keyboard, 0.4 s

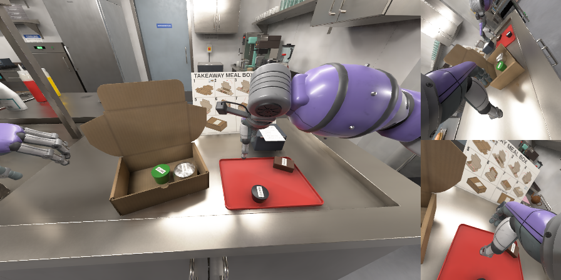R 106 264 352, -1 100 0, 21 0 98, 66, tips 15 6 125, 21 87 126, 4 88 126, -13 88 122. L -378 223 222, 2 94 33, -90 16 -40, 75, tips 15 -2 125, 21 -92 126, 4 -92 126, -12 -92 122. Base. Head -14 34. Camera 1274, 0 56 83, 100 0 0

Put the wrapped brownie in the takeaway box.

R> d93 f5 w14 e7
